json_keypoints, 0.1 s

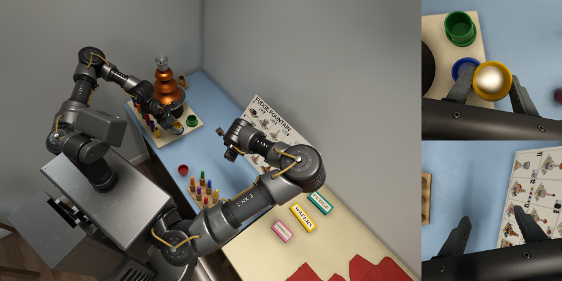R 505 -168 972, 33 13 -94, 93 11 34, 68. L 512 184 855, 39 -32 -87, -64 -77 0, 52. Base. Camera -6 -375 1867, 46 30 -83, 60 -80 4
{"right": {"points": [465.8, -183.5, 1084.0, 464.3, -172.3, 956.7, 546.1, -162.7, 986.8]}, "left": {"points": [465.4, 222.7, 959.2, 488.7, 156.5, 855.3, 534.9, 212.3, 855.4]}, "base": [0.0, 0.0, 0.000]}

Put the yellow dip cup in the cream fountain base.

{"right": {"points": [465.6, -183.7, 1084.0, 464.1, -172.6, 956.7, 545.9, -163.0, 986.8]}, "left": {"points": [450.3, 271.5, 986.0, 478.9, 209.1, 882.2, 518.5, 262.3, 882.2]}}
